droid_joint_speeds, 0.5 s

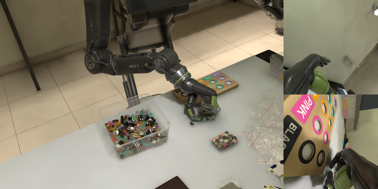R joints 22 14 -39 101 17 -55 -48, 529 -21 3, 68 -15 -72, 22 97 0, 2, tips 18 34 106, 19 57 108, 6 45 65, -10 41 58, -21 41 53. L joints 38 39 -16 120 46 -44 89, 544 133 389, 38 -92 -11, -91 -35 -22, 96, tips 15 12 123, 21 -106 124, 4 -106 125, -13 -107 122, -28 -104 102. Torso joints 342. Camera 1066 -311 602, -77 15 -62, 26 96 -9

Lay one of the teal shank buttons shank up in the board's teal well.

[0.22, -0.06, 0.07, -0.08, 0.27, -0.44, 0.50, 1.00, 0.000, -0.004, 0.002, -0.001, 0.002, 0.000, 0.000, -0.002, 0.004, 0.001, 0.000, 0.003, 0.000, 0.000, 0.003, 0.00, 0.00, 0.00, 0.00, 0.00, 0.00, 0.00, 0.00, 0.000, 0.000, 0.000, 0.000, 0.000, 0.000, 0.000, 0.000, 0.000, 0.000, 0.000, 0.000, 0.000, 0.000, 0.000, -0.001]
